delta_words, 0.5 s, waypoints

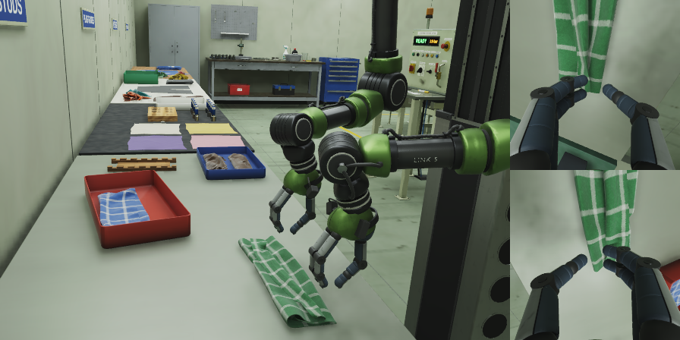R 93 429 981, -27 96 -7, -92 -28 -27, 22, tips 0 -20 145, 12 19 146, -12 19 146. L 159 428 745, -27 96 -8, 92 28 26, 22, tips 0 20 146, 12 -19 146, -12 -19 147. Base. Camera 1316, 1 29 96, 100 -4 0

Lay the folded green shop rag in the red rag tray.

R left 2 up 24 near 3 tipleft 1 open 1t500500500i500500500m500500500 L left 4 up 23 away 1 tipleft 1 open 1t500500500i500500500m500500501 B500500500
